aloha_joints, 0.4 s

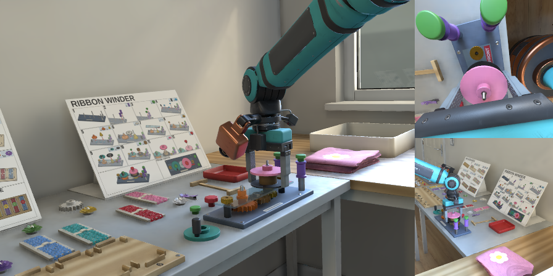R joints 25 -1 114 0 67 -120, 566 -238 58, 0 0 -100, -100 -9 0, 81. Camera -60 538 311, 72 -68 -15, -69 -72 -6
[0.439, -0.020, 1.990, -0.001, 1.171, -2.099, 0.74]

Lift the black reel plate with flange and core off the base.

[0.438, -0.024, 1.982, -0.001, 1.181, -2.098, 0.65]
